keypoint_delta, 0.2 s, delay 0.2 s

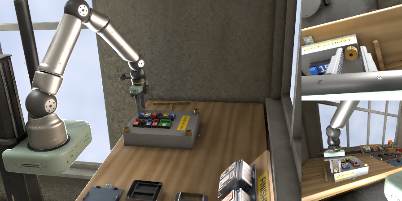R -89 627 1551, 1 100 0, 39 -1 92, 33. Camera 703, -3 36 93, 100 7 0

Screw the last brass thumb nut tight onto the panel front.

R501500500545500502452500497
